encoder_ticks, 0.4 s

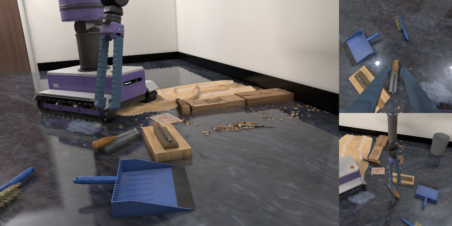R joints 36 88 91 65 -13 -6, 527 -469 190, -3 -24 -97, -100 9 0, 50. Torso joints 24. Camera 1318 -1278 472, -51 81 -29, 86 51 -6
2458,3048,3080,2787,1894,1978,50,24

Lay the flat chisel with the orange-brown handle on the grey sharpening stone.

done
